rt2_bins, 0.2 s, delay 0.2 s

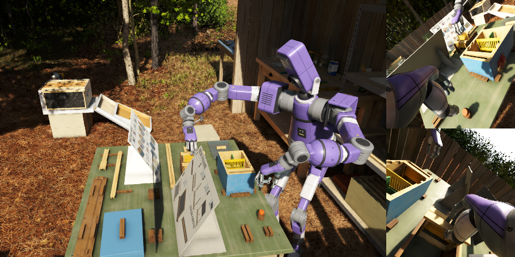R 596 -349 147, 9 11 -99, 62 78 14, 15, tips 15 31 124, 24 61 125, 6 61 125, -10 40 60. L 604 117 178, 0 0 -100, -45 89 0, 33, tips 15 -23 125, 23 -70 125, 6 -70 126, -10 -40 66. Base. Camera 1627 635 988, -65 -62 -44, -69 72 1

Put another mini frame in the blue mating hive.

0 123 143 156 128 128 128 254 128 128 128 128 128 128 128 128 128 128 129 127 128 128 128 128 128 128 167 128 128 128 128 128 128 128 128 128 128 128 128 128 128 128
